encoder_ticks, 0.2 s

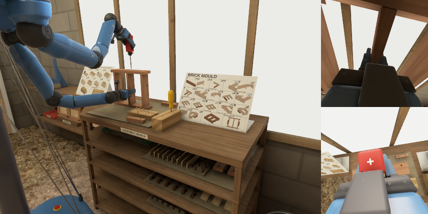R joints -32 64 75 -13 -94 13, 724 131 441, 70 18 -69, 23 -97 -2, 46. L joints -18 14 76 -91 -33 -89, 713 132 124, 97 25 0, -25 97 0, 22. Torso joints 642. Base. Camera -122 -1107 455, 63 71 -30, 74 -67 -3
1683,2772,2906,1902,980,2193,46,1839,2207,2908,1016,1676,1033,22,642,0,0,2048

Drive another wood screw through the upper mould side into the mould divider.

1684,2766,2896,1905,985,2195,37,1839,2210,2905,1016,1671,1031,0,641,0,0,2048
